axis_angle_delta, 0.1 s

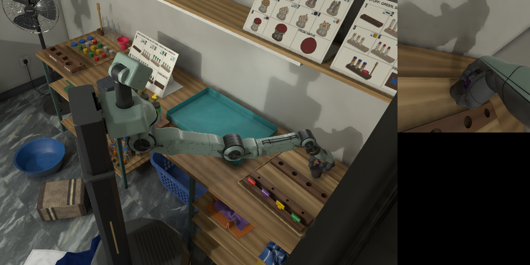R 919 -191 66, 0 0 -100, 96 -27 0, 42, tips 20 26 148, 30 87 150, 8 88 150, -13 49 70. Base. Camera -116 -1086 1400, 28 68 -68, 93 -36 3

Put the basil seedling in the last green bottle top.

position: 0.0 0.1 0.6; gripper: 2.7; thumb: 0.0 0.8 -0.2; index: 0.0 -0.4 -0.1; middle: 0.0 -0.4 -0.1; ring: 0.0 0.1 -0.2
base: 0.0 0.0 0.0
